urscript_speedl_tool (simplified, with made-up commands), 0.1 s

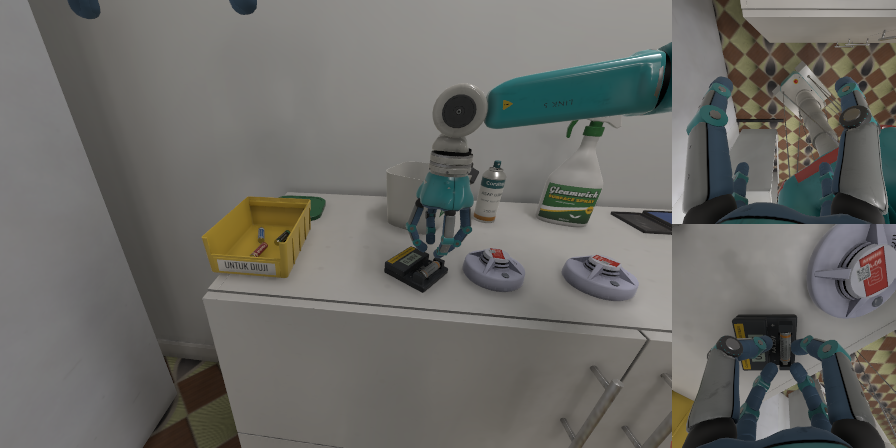R 168 249 423, -2 100 -4, -3 -4 -100, 31, tips 0 -26 123, 19 0 122, 0 19 122, -19 0 122. L -113 -47 165, 0 100 0, 79 0 61, 126, tips 0 73 123, 73 0 123, 0 -73 123, -73 0 123. Camera 312, 0 44 90, 100 0 0

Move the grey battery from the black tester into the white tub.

right: speedl(in_tool([0.010, 0.014, 0.072, 0.00, -0.04, 0.00]), a=5)
right: rq_move(188)
right: set_thumb([0.000, 0.000, 0.000])
right: set_index([0.000, 0.000, 0.000])
right: set_middle([0.000, 0.000, 0.000])
right: set_ring([0.000, 0.000, 0.000])
left: speedl(in_tool([0.000, 0.000, 0.000, 0.00, 0.00, 0.00]), a=5)
left: rq_move(0)
left: set_thumb([0.000, 0.000, 0.000])
left: set_index([0.000, 0.000, 0.000])
left: set_middle([0.000, 0.000, 0.000])
left: set_ring([0.000, 0.000, 0.000])
